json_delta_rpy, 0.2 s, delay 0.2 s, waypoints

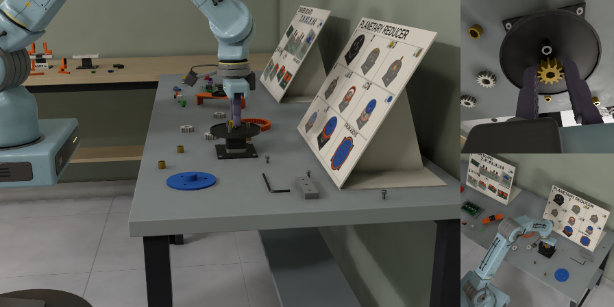R 574 -107 73, 1 0 -100, 3 -100 0, 26. Camera 469 -1267 349, 8 95 -29, 100 -9 -2

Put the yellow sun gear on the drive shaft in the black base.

{"arm": {"position": {"x": -0.1, "y": 0.0, "z": -6.1}, "grip": 0.00}}
